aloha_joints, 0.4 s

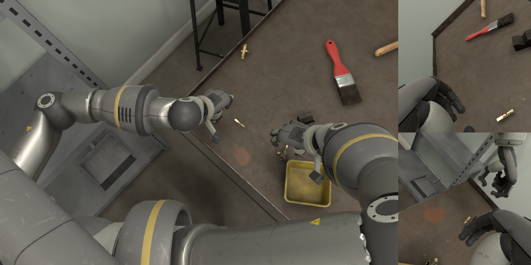R joints 24 127 -48 118 6 32 61, 434 -426 106, -3 -1 -100, 57 82 -3, 44, tips 13 11 104, 20 68 105, 5 68 105, -8 34 56, -18 33 50. L joints 106 -10 -93 91 44 -74 68, 542 -265 106, 0 1 -100, -78 62 0, 11, tips 14 -23 91, 14 -56 91, 5 -37 63, -8 -34 56, -18 -32 50. Torso joints 149. Camera 240 -333 875, 30 17 -94, -1 -98 -18
[1.850, -0.166, -1.619, 1.593, 0.774, -1.291, 1.181, 0.13, 0.014, -0.023, 0.091, 0.014, -0.056, 0.091, 0.005, -0.037, 0.063, -0.008, -0.034, 0.056, -0.018, -0.032, 0.050, 0.414, 2.209, -0.843, 2.051, 0.100, 0.553, 1.066, 0.55, 0.013, 0.011, 0.104, 0.020, 0.068, 0.105, 0.005, 0.068, 0.105, -0.008, 0.034, 0.056, -0.018, 0.033, 0.050, 0.149]

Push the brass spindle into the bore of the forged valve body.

[1.757, -0.227, -1.622, 1.424, 0.747, -1.157, 1.000, 0.13, 0.014, -0.023, 0.090, 0.014, -0.056, 0.091, 0.005, -0.037, 0.063, -0.008, -0.033, 0.055, -0.018, -0.032, 0.050, 0.342, 2.152, -0.766, 1.979, 0.017, 0.639, 1.012, 0.55, 0.013, 0.011, 0.104, 0.020, 0.068, 0.105, 0.005, 0.068, 0.105, -0.008, 0.034, 0.056, -0.018, 0.033, 0.050, 0.149]
